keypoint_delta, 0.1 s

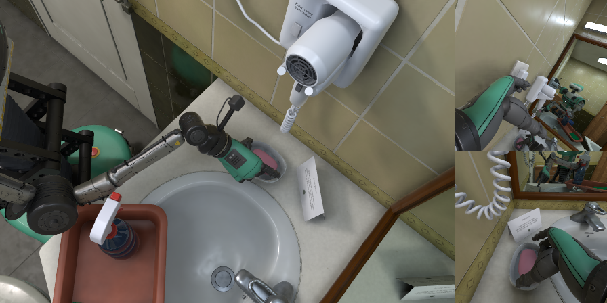R 134 941 359, 48 80 35, 60 0 -80, 67, tips 15 -9 124, 15 101 125, 6 44 67, -10 41 59, -22 40 53. L -121 485 609, 36 24 -90, -90 33 -27, 96, tips 15 12 123, 21 -106 124, 4 -106 125, -13 -107 122, -28 -104 102. Camera 1005, 5 93 37, 100 -5 0

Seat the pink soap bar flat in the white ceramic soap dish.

R480467495510496504509496492t499497499i500503499m500500506r500499505l501499502 L500500500
